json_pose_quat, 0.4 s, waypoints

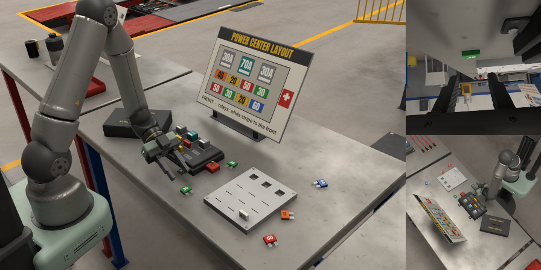R 326 -169 54, -21 -84 -50, 97 -24 0, 41. Base. Camera -341 -796 767, 66 52 -54, 59 -80 -5
{"arm": {"position": [0.326, -0.169, 0.054], "rotation": [0.310, 0.683, 0.531, -0.394], "gripper": 0.041}, "base": [0.000, 0.000, 0.000]}

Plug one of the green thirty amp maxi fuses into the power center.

{"arm": {"position": [0.319, -0.192, 0.014], "rotation": [0.306, 0.682, 0.533, -0.395]}}
